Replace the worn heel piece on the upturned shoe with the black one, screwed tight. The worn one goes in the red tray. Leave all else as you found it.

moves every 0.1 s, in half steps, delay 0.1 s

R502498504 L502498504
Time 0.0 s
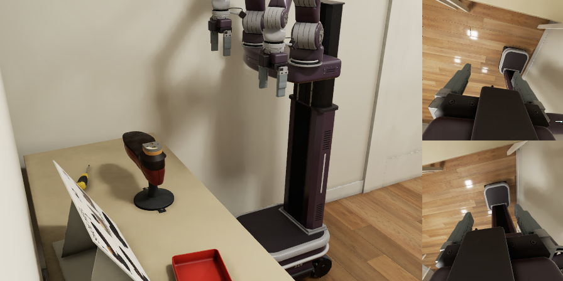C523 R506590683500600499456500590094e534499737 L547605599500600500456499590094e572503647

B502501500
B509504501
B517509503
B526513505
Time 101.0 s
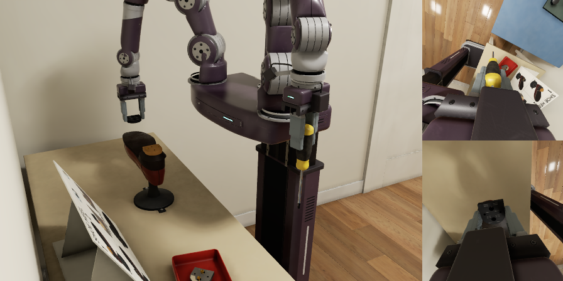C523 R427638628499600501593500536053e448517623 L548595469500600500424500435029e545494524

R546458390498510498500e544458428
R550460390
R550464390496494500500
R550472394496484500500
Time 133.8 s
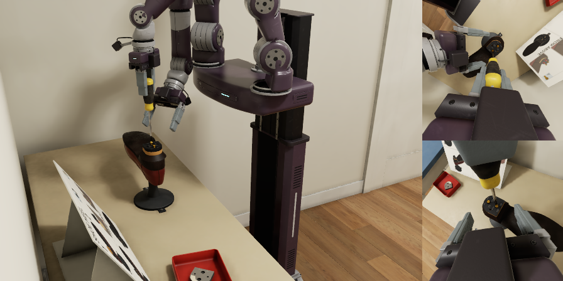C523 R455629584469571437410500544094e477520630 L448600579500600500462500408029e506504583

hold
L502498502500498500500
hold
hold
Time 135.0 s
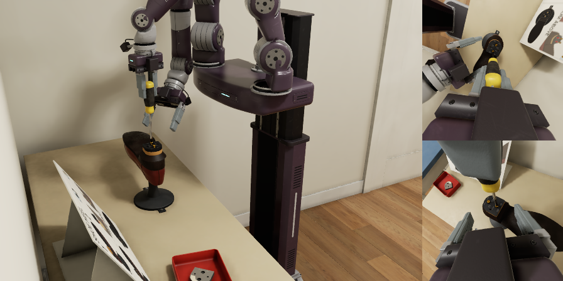C523 R455629584469571437410500544094e477520630 L449603580500600500418499443029e506505583

L504502500500616498500
L506502498500618500500
L506502498500618500500
L504502498500618500500
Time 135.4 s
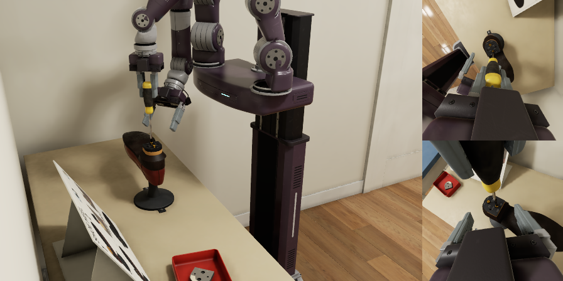C523 R455629584469571437410500544094e477520630 L450603580500600500403500525029e506504583

L502502496498616500500
L500502496498616500500
L500502496498618500500
L500502496498618500500
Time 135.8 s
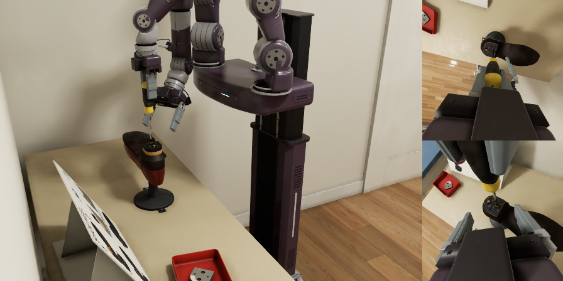C523 R455629584469571437410500544094e477520630 L450603579500600501457500590029e506504583

L498502498498618500500
L498502498498618500500
L498502498500616502500
L498502498500616502500
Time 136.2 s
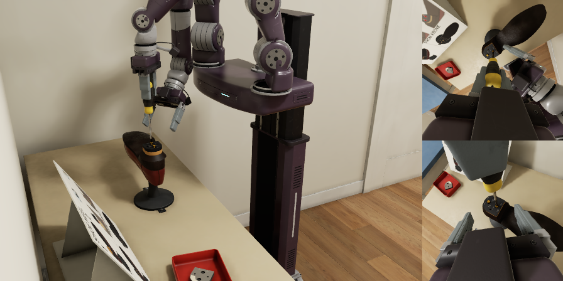C523 R455629584469571437410500544094e477520630 L450603578501600500541499591029e506505583

L496502500500618502500
L496502502500620502500
L496502502500616502500
L496502504500616502500
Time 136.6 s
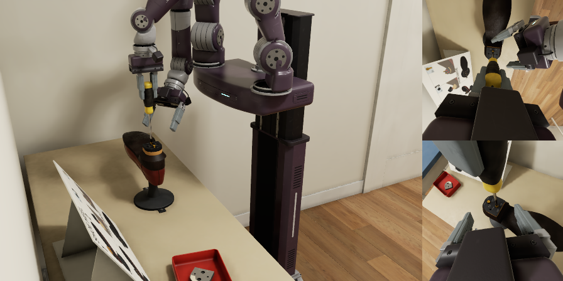C523 R455629584469571437410500544094e477520630 L449603578501600500596499527029e505505582

L498502504500618502500
L498502504500618502500
L498502504500616500500
L498502506500610500500
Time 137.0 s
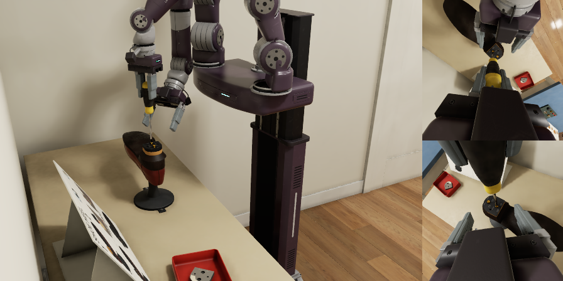C523 R455629584469571437410500544094e477520630 L449603578500600500583499444029e505505583

L500502504502570502500
L502502502502526502500
hold
hold
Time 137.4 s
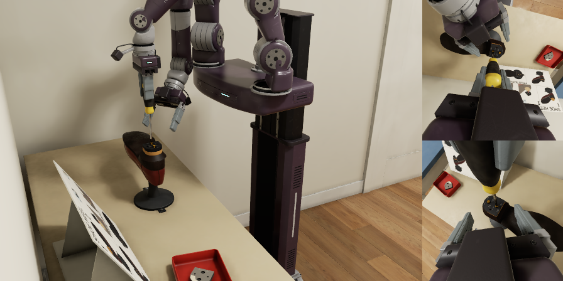C523 R455629584469571437410500544094e477520630 L448603579500600500544500410029e505505583

L502496502
L504490500500492500500
L504488502500450500500
L504492506500406500500
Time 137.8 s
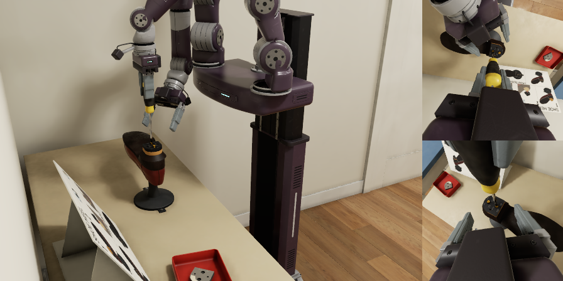C523 R455629584469571437410500544094e477520630 L449602579500600500546500411029e506505583

L504496506500386502500
L502498502500382502500
L502498500500380500500
L502498500500382500500
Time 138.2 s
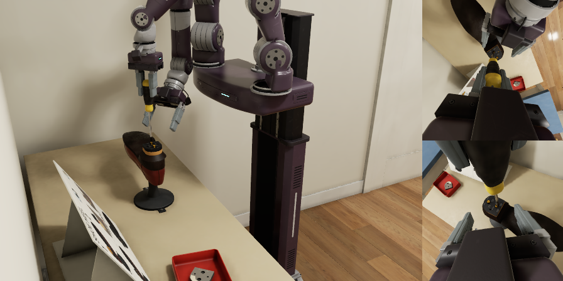C523 R455629584469571437410500544094e477520630 L449602579500600500598500480029e506504583

L502498502500382500500
L502498502500382500500
L502498502500380500500
L502498502500380500500
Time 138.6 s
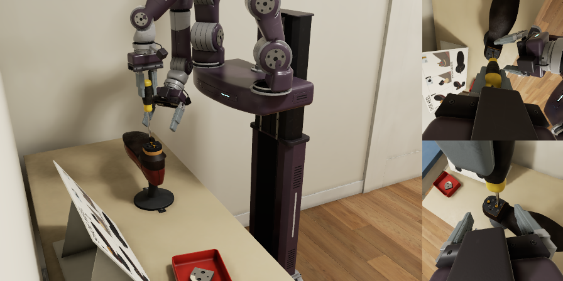C523 R455629584469571437410500544094e477520630 L449602579500600500578500563029e506505583

L502498500500380502500
L502498500500380502500
L504498500500380500500
L504498502502382500500
